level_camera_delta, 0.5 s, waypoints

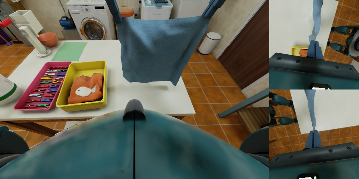R 223 114 363, -26 97 -1, -8 -1 100, 2. L -51 124 352, 30 95 0, 2 0 -100, 2. Base. Head 0 55. Camera 1356, 0 82 57, 100 0 0

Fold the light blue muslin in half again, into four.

R502506502500506499498 L500495503500500505499 B500500500 E500500
